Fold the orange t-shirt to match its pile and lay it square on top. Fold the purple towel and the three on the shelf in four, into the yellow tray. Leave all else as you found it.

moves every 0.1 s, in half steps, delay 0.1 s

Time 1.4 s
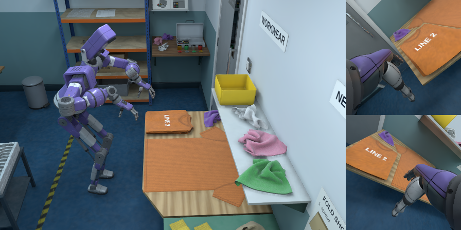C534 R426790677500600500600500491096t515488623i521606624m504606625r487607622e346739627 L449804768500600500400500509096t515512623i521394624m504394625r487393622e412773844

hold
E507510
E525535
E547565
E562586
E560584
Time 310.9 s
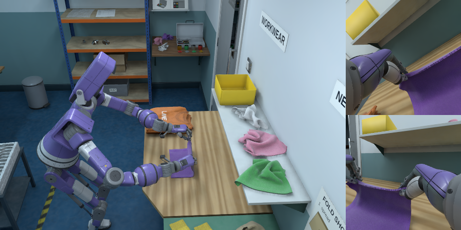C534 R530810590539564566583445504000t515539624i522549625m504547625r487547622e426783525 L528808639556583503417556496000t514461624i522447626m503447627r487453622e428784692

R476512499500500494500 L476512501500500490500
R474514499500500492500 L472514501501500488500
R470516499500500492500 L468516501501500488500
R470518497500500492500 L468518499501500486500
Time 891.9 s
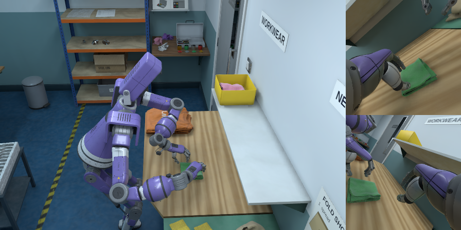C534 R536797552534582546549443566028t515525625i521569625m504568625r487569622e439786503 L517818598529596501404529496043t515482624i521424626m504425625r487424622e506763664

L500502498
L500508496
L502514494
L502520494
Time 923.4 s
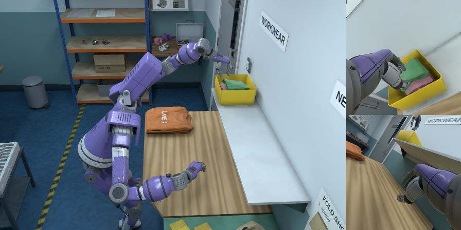C534 R536797552534582546549443566028t515525625i521569625m504568625r487569622e439786503 L579701660521598501402521496029t515475624i521432625m504432625r487431621e494703691

L496482500500500494500
L498486500
L498490500500500498500
L498494500500500498500
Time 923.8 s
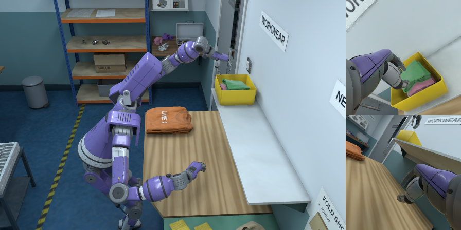C534 R536797552534582546549443566028t515525625i521569625m504568625r487569622e439786503 L578697660524597501403524496029t515475624i521432625m504432625r487431621e493702692

hold
L500500500
hold
L502500500
L508502502
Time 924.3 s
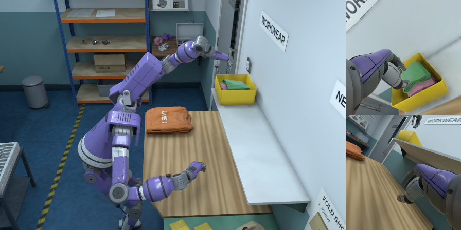C534 R536797552534582546549443566028t515525625i521569625m504568625r487569622e439786503 L578697660525597501403525496029t515475624i521432625m504432625r487431621e493702692

L514504503500500502500
L520506505
L524508505500500504500
L526512505
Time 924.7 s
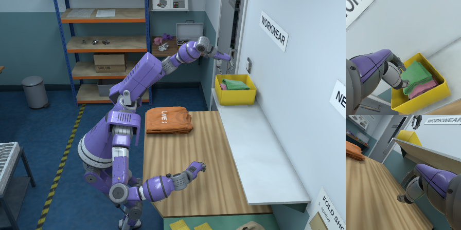C534 R536797552534582546549443566028t515525625i521569625m504568625r487569622e439786503 L581697660523597501403523496029t515475624i521432625m504432625r487431621e494702690

L528514503500500504500
L528516503
L528516501502500502500
L524518501
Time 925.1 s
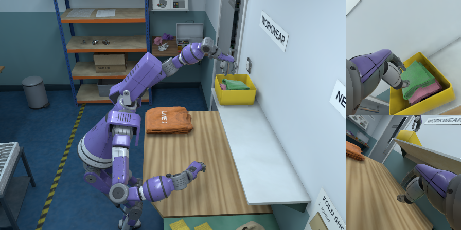C534 R536797552534582546549443566028t515525625i521569625m504568625r487569622e439786503 L586701661521598501402521495029t515475624i521432625m504432625r487431621e496702684

L522518501500500502500
L518516503
L514512501
hold
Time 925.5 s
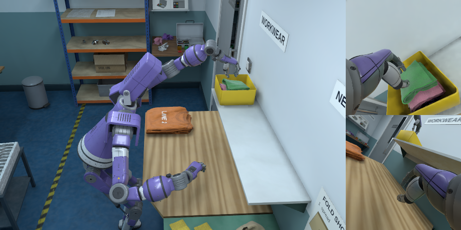C534 R536797552534582546549443566028t515525625i521569625m504568625r487569622e439786503 L591704662519598501402519496029t515475624i521432625m504432625r487431621e498703679

L502502500
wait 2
L500504500
L500508500
L500512500
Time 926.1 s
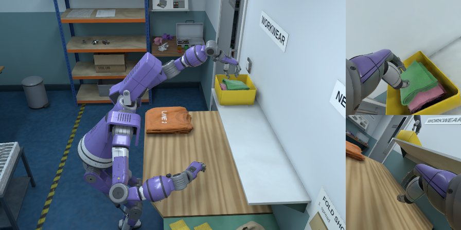C534 R536797552534582546549443566028t515525625i521569625m504568625r487569622e439786503 L591705661520598501402520496029t515475624i521432625m504432625r487431621e498703679

L500514500
L500514500
L500516500e497504518
L500516500
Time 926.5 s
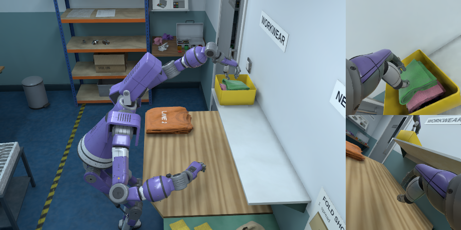C534 R536797552534582546549443566028t515525625i521569625m504568625r487569622e439786503 L591707662520598501402520496029t515475624i521432625m504432625r487431621e499705682

L498518502
L500518500
L500518500
L500516500
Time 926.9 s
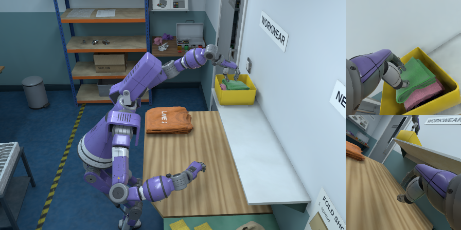C534 R536797552534582546549443566028t515525625i521569625m504568625r487569622e439786503 L591711662520598501402520496029t515475624i521432625m504432625r487431621e498707686

L500514500
L500510500
L500508500
L500506500
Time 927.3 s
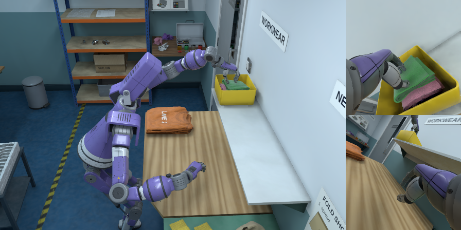C534 R536797552534582546549443566028t515525625i521569625m504568625r487569622e439786503 L591714662520598501402520496029t515475624i521432625m504432625r487431621e499709688

hold
hold
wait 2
L500494500
L500488500
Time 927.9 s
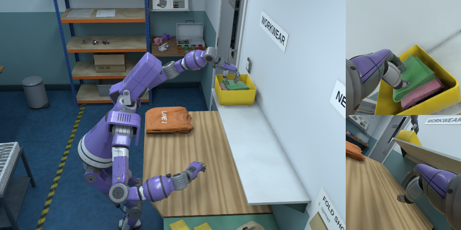C534 R536797552534582546549443566028t515525625i521569625m504568625r487569622e439786503 L591715662520598501402520496029t515475624i521432625m504432625r487431621e499709688

L498480500
L498478500
L498474500
L496472498
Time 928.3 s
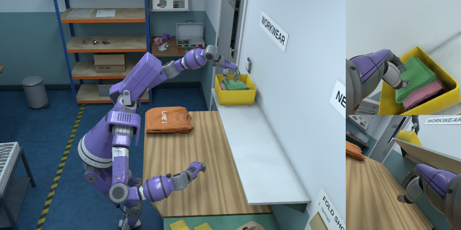C534 R536797552534582546549443566028t515525625i521569625m504568625r487569622e439786503 L591711662520598501402520496029t515475624i521432625m504432625r487431621e498707686

L492470500500500498500
L488468499500500494500
L484468499500500494500
L480470499500500494500
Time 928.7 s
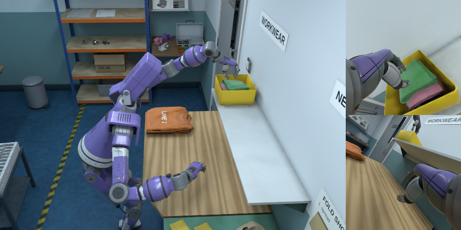C534 R536797552534582546549443566028t515525625i521569625m504568625r487569622e439786503 L589705661521598501402521496029t515475624i521432625m504432625r487431621e497704684

L478472499500500494500
L478474501500500492500
L478478499500500494500
L476480499500500494500
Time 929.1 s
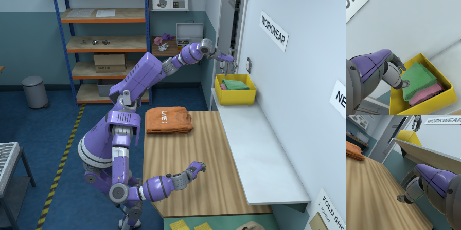C534 R536797552534582546549443566028t515525625i521569625m504568625r487569622e439786503 L586700661525597501403525496029t515475624i521432625m504432625r487431621e495703688

L478484499500500496500
L480486501500500496500
L482488499500500496500
L486490499e489492511
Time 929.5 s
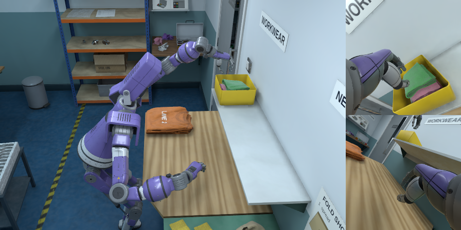C534 R536797552534582546549443566028t515525625i521569625m504568625r487569622e439786503 L581695661530595502405530496029t515475624i521432625m504432625r487431621e493702692

L492496500
L496500498500500500500
L500502500
hold
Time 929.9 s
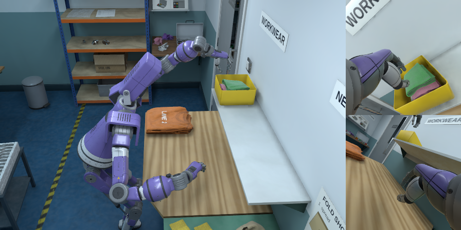C534 R536797552534582546549443566028t515525625i521569625m504568625r487569622e439786503 L579694661531595502405531496029t515475624i521432625m504432625r487431621e492701694

hold
hold
R498498500t500494500i500505500m500506500r500506500 L490500499500500498500t500506500i500493500m500493500r500493500
R498496500t500489500i500511500m500511500r500512500 L480500499500500496500t500512500i500488500m500487500r500487500
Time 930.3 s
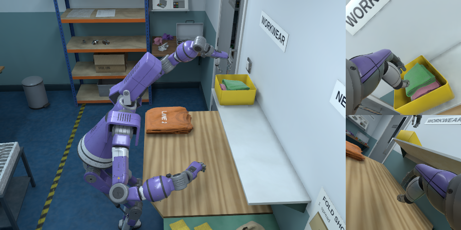C534 R536797552534582546549443566028t515525625i521569625m504568625r487569622e439786503 L579694661531595502405531496029t515475624i521432625m504432625r487431621e492701694

R496494500t500484500i500516500m500516500r500516500 L472502499500502496500t500517500i500484500m500483500r500485501
R496494500t500483500i500517500m500517500r500515500 L468502498500502496500t500518500i500483500m500483500r500483500
R496492500t500483500i500517500m500517500r500516500 L464504498500502496500t500516500i500484500m500485500r500484500
R494492500 L458506498500502494500
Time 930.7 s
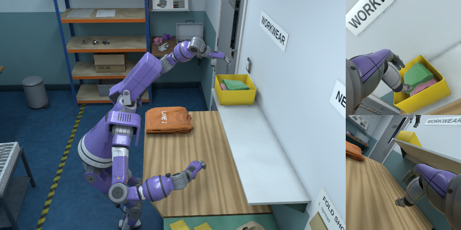C534 R535796552534582546549443566061t515509625i521585625m504585625r487585622e438786503 L574694661534594502406534496063t515492624i521414625m504414625r487414622e490703700

R492490500 L454508498500502494500r500495500
R492490500 L452508500500502494500
R494490500 L450510499500504494500e474510539
R494490500 L450512499500504494500e472510539
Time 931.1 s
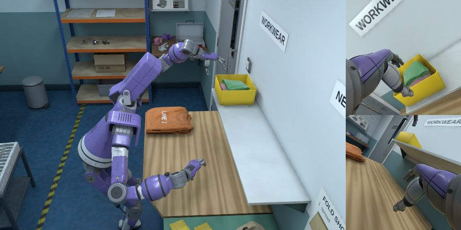C534 R534794552534582546549443566083t515498625i521596625m504596625r487596622e437785502 L565696660539592502408539498083t515502624i521404625m504405625r487403622e486705707

R492488500 L450514499500504494500e474510535
R492488500 L452516502498502496500
R492490500 L454520502498502498500
R492490500 L456520504500502498500
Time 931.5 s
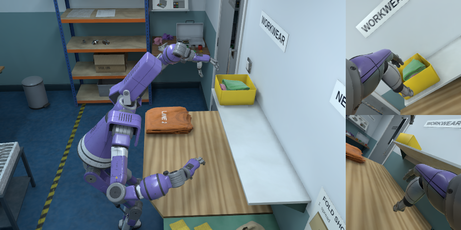C534 R533792552534582546549443565083t515498625i521596625m504596625r487596622e436784502 L556698660543590501410543500083t515502624i521404625m504405625r487403622e480708715

R492492500 L458520504500502496500
R494492500 L462522504
R494492500 L466522504500502498500
R496492500 L472520503
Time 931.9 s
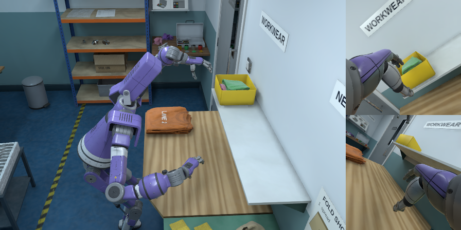C534 R531790552534582546549443566083t515498625i521596625m504596625r487596622e435783502 L546703661546589500411546501083t515502624i521404625m504405625r487403622e476711721

R496494500 L476516503500502498500
R496496500 L482514503
R498498500 L490508501
hold
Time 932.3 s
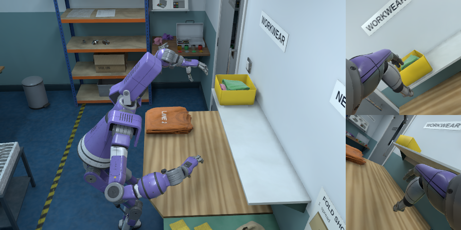C534 R530788551534582546549443566083t515498625i521596625m504596625r487596622e434783501 L540707662548588499412548502083t515502624i521404625m504405625r487403622e473714724

hold
L500500500
hold
hold
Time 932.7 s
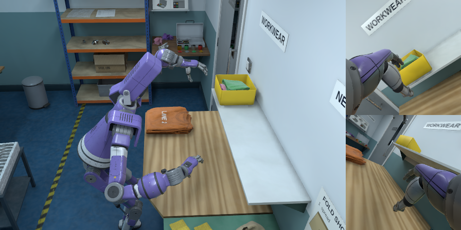C534 R530788551534582546549443566083t515498625i521596625m504596625r487596622e434783501 L540707662547588499412547502083t515502624i521404625m504405625r487403622e472714724

hold
hold
hold
hold
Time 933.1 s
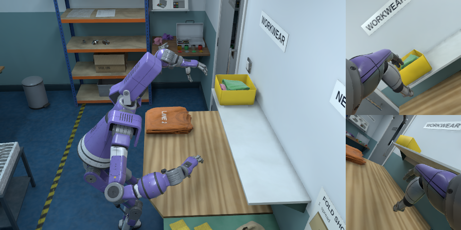C534 R530788551534582546549443566083t515498625i521596625m504596625r487596622e434783501 L540707662547588499412547502083t515502624i521404625m504405625r487403622e472714724

done
